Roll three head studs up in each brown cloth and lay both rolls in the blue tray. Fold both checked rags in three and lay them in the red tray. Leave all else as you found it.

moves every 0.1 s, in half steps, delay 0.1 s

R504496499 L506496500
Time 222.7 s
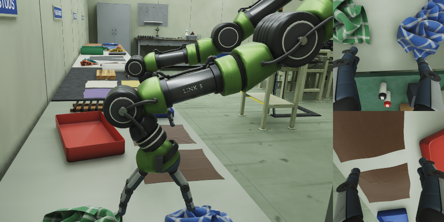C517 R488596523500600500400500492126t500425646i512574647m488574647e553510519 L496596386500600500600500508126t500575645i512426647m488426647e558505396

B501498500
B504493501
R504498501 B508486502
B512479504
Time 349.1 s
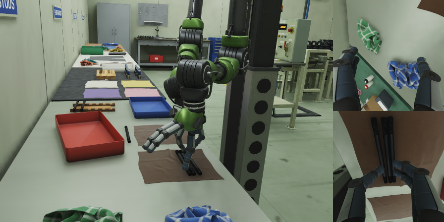C517 R522609497492600498403491479018t500482646i512517647m488517647e525518573 L503588431452582469569557544126t500575645i512426647m488426647e559531516

R489498528 L489498528 B497511500
R486500531 L486498529 B497512500
R486498531 L486498531 B497512500
R484500535 L485498533 B496513501
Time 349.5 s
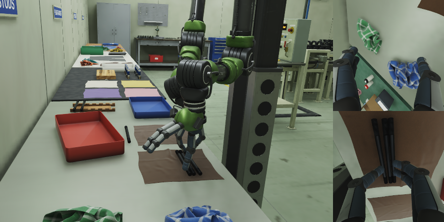C517 R522609497492600498403491479018t500482646i512517647m488517647e527521574 L503588431452582469569557544126t500575645i512426647m488426647e564531513

R484498535 L484498535 B496513501
R484498537 L484498537 B496514500
R484498537 L484498537 B496514500
R481500538 L481498538 B496515500
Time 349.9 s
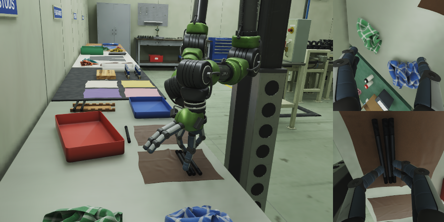C517 R522609497492600498403491479018t500482646i512517647m488517647e529523574 L503588430452582469569557544126t500575645i512426647m488426647e568530511

R481500538 L481498540 B496516500
R481500540 L481498540 B495516500
R481500540 L481498540 B495516500
R481498540 L480498542 B495516500
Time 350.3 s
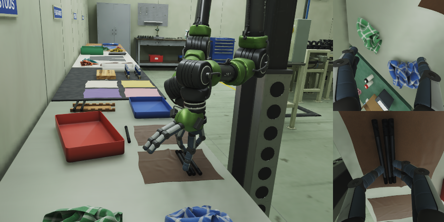C517 R522609496492600498403491479018t500482646i512517647m488517647e533525573 L503588430452582469569557544126t500575645i512426647m488426647e573530506

R481498544 L479498544 B496517500
R479498544 L479498544 B495517501
R479500544 L479498544 B495517501
R479500544 L479498544 B495517500
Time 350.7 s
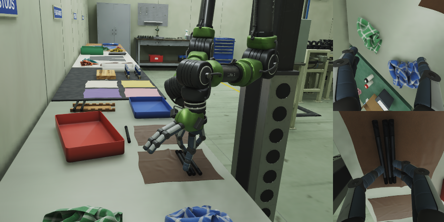C517 R522609496492600498403491479018t500482646i512517647m488517647e536527572 L503588430452582469569557544126t500575645i512426647m488426647e579530500

R479500544 L479498544 B495518500
R479498544 L479498544 B495518500
R479498544 L479498544 B495517500
R479498544 L479498544 B495517500
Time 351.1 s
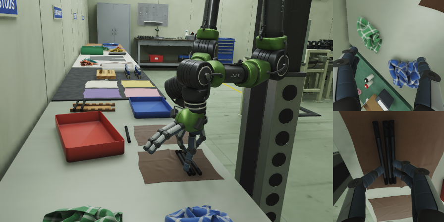C517 R522609496492600498403491479018t500482646i512517647m488517647e541528571 L503588429452582469569557544126t500575645i512426647m488426647e585529493

R479500544 L479498546 B495517500
R479500544 L479498544 B496517500
R479500544 L482498542 B496517500
R479500544 L480498542 B495517501
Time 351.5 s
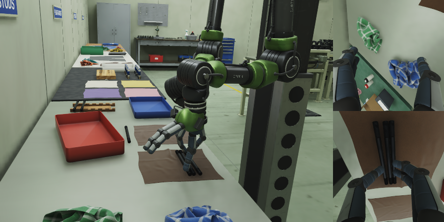C517 R522609496492600498403491479018t500482646i512517647m488517647e545529569 L503588429452582469569557544126t500575645i512426647m488426647e590529486

R480498542 L480500542 B495516500
R482498541 L482498542 B495516500
R482498541 L482498542 B496515500
R481500538 L481498540 B496515501
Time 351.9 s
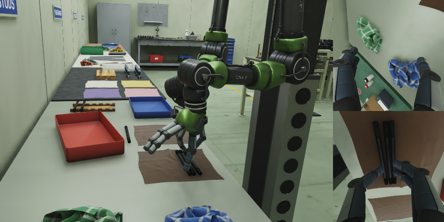C517 R523609496492600498403491479018t500482646i512517647m488517647e550530567 L504588429452582469569557544126t500575645i512426647m488426647e595529478

R481500538 L481500538 B496515500
R480498535 L482500536 B496515500
R482498534 L484500535 B496514500
R485500533 L485498533 B496513500
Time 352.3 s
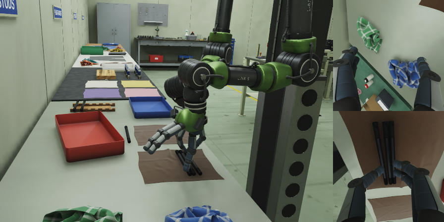C517 R522609496492600498403491478018t500482646i512517647m488517647e555530564 L503588429452582469569557544126t500575645i512426647m488426647e599529469

R485500533 L485498533 B496512500
R487498532 L486498531 B497511500
R486500531 L486498531 B497511500
R488500530 L487498527 B497511500
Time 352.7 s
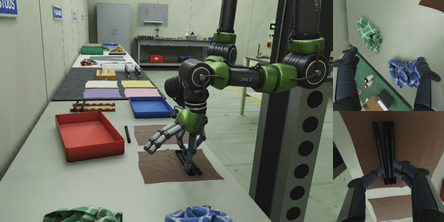C517 R522609496492600498403491479018t500482646i512517647m488517647e557531562 L504588429452582469569557544126t500575645i512426647m488426647e600529465

R487500525 L487498525 B497510500
R491498522 L491498522 B497509500
R491498520 L491498522 B498508500
R491498520 L492498523 B498508501
